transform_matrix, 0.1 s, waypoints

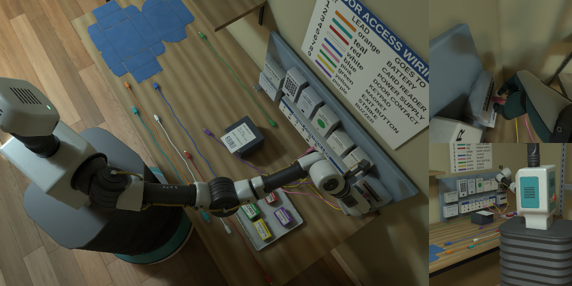R 498 -791 165, 58 -24 -78, -46 -88 -7, 9, tips 14 30 124, 15 64 125, 7 44 66, -10 40 60, -22 40 54. Base. Camera 68 -573 1216, 26 25 -93, 61 -79 -5
matrix: 0.672 -0.464 0.577 0.498 -0.404 -0.883 -0.239 -0.791 0.620 -0.072 -0.781 0.165; gripper: 0.009; thumb: 0.014 0.030 0.124; index: 0.015 0.064 0.125; middle: 0.007 0.044 0.066; ring: -0.010 0.040 0.060; little: -0.022 0.040 0.054
base: 0.000 0.000 0.000

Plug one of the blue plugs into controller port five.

matrix: 0.672 -0.456 0.584 0.488 -0.396 -0.887 -0.237 -0.786 0.626 -0.071 -0.777 0.180; gripper: 0.008; index: 0.015 0.064 0.126; middle: 0.007 0.043 0.073; ring: -0.010 0.040 0.063; little: -0.021 0.039 0.058
